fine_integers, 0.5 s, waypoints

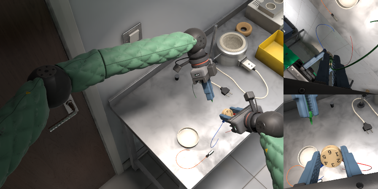R 712 -397 189, 56 45 -70, 63 -77 1, 39. L 760 -331 229, -56 -34 -76, 82 -35 -45, 7. Camera 158 -187 1190, 52 9 -85, 8 -100 -6
71160,-39741,18936,-25248,-9030,-10664,3883,76000,-33053,22884,-22854,-17498,10656,742

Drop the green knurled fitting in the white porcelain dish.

71186,-39755,19015,-25262,-9019,-10596,2944,75306,-30596,20384,-30952,-3740,9461,41
